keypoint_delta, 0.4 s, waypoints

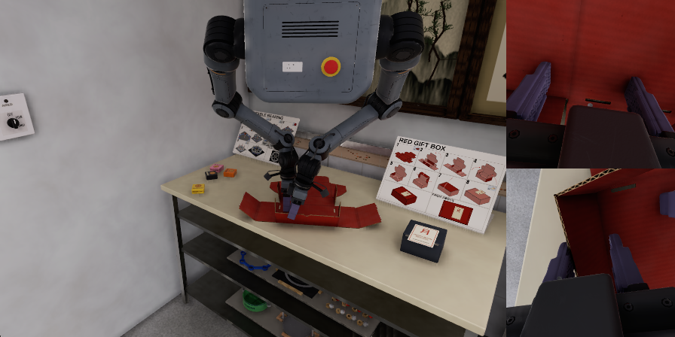R 140 666 1134, -25 96 11, 19 -6 98, 44. L 137 718 1299, 0 100 0, -16 0 -99, 89. Base. Camera 1533, -1 39 92, 100 2 0

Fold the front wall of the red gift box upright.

R531504521458478529443485457 L499506498497500495500500504 B500500500
